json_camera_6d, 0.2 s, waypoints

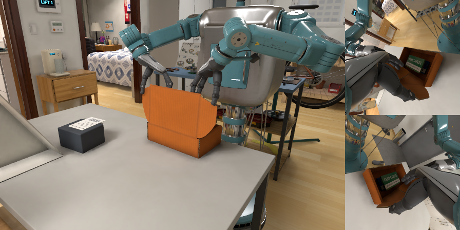R -66 -87 911, -9 98 16, 97 12 -21, 80, tips 14 -2 124, 21 93 126, 5 93 125. L 104 -52 778, -16 97 17, 48 22 -85, 84, tips 11 5 123, 21 -94 126, 4 -94 125. Base. Camera 415, 1 -94 -34
{"right": {"position": [-0.066, -0.087, 0.911], "rotation": [0.225, -0.139, 0.965, 0.970, 0.122, -0.208], "gripper": 0.080, "thumb": [0.014, -0.002, 0.124], "index": [0.021, 0.093, 0.126], "middle": [0.005, 0.093, 0.125]}, "left": {"position": [0.104, -0.052, 0.778], "rotation": [0.862, 0.055, 0.504, 0.481, 0.224, -0.847], "gripper": 0.084, "thumb": [0.011, 0.005, 0.123], "index": [0.021, -0.094, 0.126], "middle": [0.004, -0.094, 0.125]}, "base": [0.000, 0.000, 0.000]}

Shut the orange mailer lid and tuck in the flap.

{"right": {"position": [-0.063, -0.081, 0.910], "rotation": [0.370, -0.089, 0.925, 0.915, 0.204, -0.347], "gripper": 0.057, "thumb": [0.016, 0.009, 0.125], "index": [0.021, 0.087, 0.126], "middle": [0.004, 0.090, 0.125]}, "left": {"position": [0.101, -0.035, 0.790], "rotation": [0.782, 0.019, 0.623, 0.606, 0.213, -0.767], "gripper": 0.070, "thumb": [0.019, -0.007, 0.125], "index": [0.021, -0.094, 0.126], "middle": [0.004, -0.093, 0.125]}, "base": [0.000, 0.000, 0.000]}
